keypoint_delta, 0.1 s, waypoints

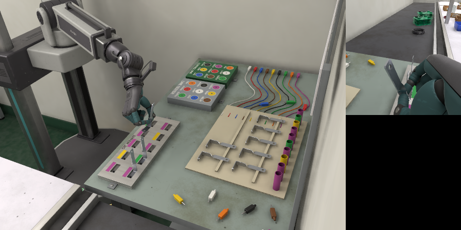R -116 620 832, 52 80 -30, -48 -2 -88, 0, tips 18 40 103, 20 52 102, 7 33 70, -8 28 64, -17 30 57. Base. Camera 1517, -4 57 82, 100 7 0

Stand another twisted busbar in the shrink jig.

R507549496496503502496503502t502510494i502491494m500500500r500500499l501500501 B500500500
